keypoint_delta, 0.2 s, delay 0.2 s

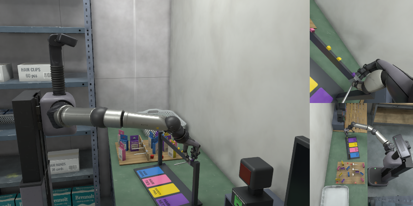R 161 516 1014, 1 100 3, 93 -2 36, 10, tips 13 27 105, 21 49 106, 5 49 106, -8 36 47. Base. Camera 721, 0 26 97, 100 -1 0

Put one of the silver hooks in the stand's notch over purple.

R489469526491501496510500503t500496499i500507500m500506499r500498505
